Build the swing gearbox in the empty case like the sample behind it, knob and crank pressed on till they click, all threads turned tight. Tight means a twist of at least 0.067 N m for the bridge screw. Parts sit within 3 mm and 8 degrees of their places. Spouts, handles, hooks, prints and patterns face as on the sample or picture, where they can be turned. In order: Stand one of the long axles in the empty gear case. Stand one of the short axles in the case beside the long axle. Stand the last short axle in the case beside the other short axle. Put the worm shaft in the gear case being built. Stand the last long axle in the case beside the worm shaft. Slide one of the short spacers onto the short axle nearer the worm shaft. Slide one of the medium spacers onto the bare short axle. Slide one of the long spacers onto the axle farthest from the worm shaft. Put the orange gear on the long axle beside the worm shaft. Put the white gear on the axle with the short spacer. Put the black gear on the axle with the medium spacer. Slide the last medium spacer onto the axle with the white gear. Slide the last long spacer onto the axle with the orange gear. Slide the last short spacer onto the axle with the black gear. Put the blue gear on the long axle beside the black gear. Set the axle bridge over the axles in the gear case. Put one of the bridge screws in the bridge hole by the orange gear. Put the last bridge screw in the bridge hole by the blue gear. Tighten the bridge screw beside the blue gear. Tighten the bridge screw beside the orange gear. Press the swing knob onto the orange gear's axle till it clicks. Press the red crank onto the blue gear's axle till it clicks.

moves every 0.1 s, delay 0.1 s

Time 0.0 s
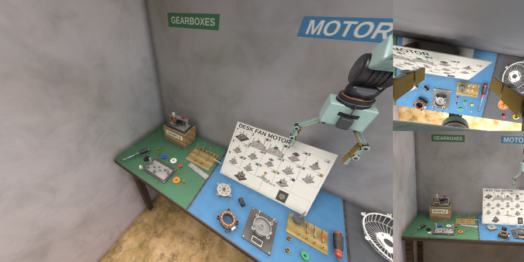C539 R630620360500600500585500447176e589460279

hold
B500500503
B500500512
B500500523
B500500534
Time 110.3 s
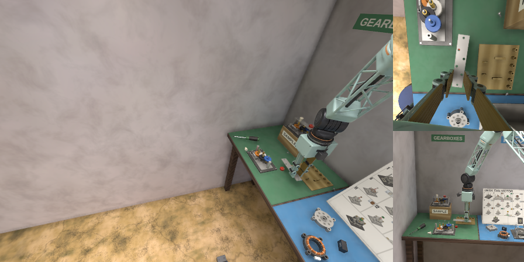C539 R636671375501600499599499512030e606490315

R466484535501497501500
R466487536501496501500
R466492536501496501500
R468498534501496501500
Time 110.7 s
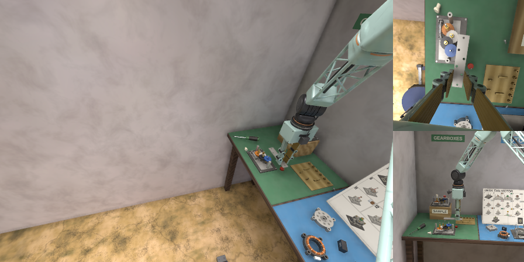C539 R621664390501600499599499517030e595489320

R477508525502497501500
R486516514502498501500
R495512506
hold
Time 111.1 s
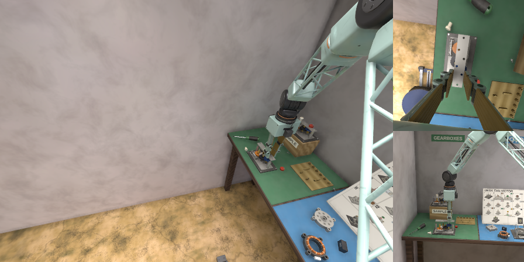C539 R611667401501600499598499522030e588494327

hold
R500500499
hold
hold
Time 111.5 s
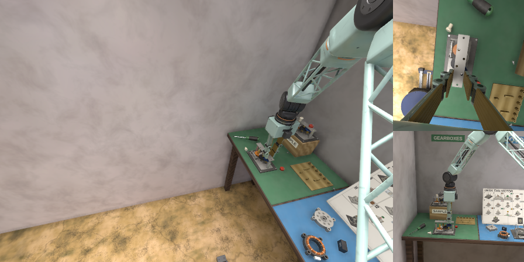C539 R610667402500600500598500522030e589494327

R500501500
R500502500
R500504500500501500500
R500505500
R500506500
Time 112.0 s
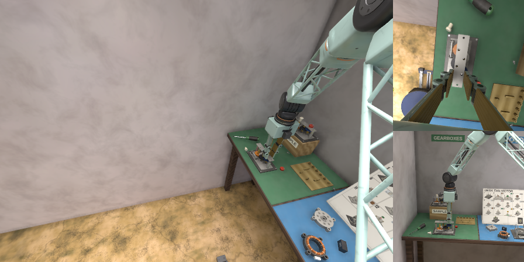C539 R610668402500600501598500521030e589495327

R500508500
R500510498
R500510498
R500510498
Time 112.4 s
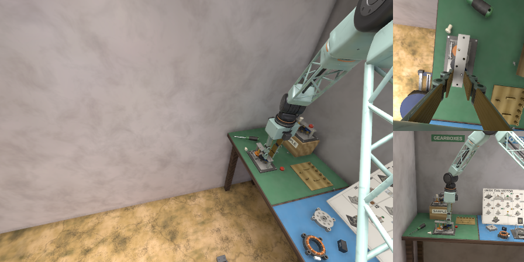C539 R610670402500600503598500521030e589495327

hold
R500500500500500500500
hold
hold
